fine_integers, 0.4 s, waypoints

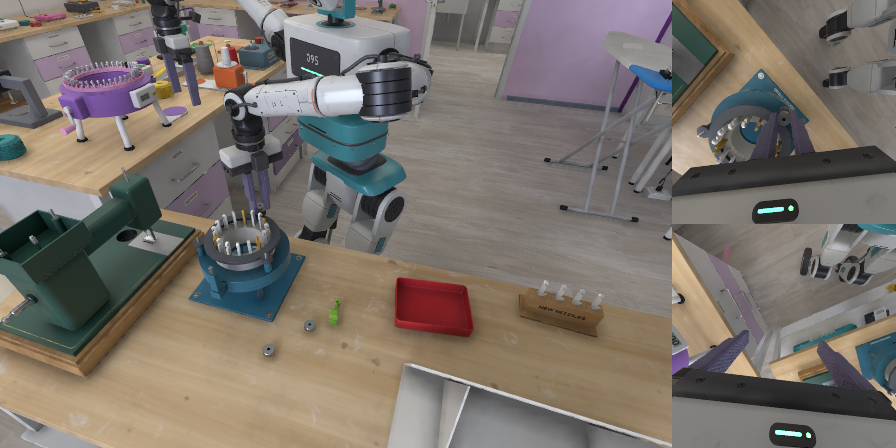R 375 -332 303, 0 0 -100, 0 100 0, 128. L 419 120 162, 0 0 -100, -100 4 0, 22. Base. Camera 744 759 685, -52 -57 -64, -75 66 2
37525,-33235,30296,5,-31416,-3,12800,41864,11956,16221,-21793,22601,36,2225,0,0,0

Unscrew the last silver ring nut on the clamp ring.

37521,-33250,30290,6,-31414,-11,12800,41814,11884,16117,-21852,22545,44,3725,-2,-4,-3
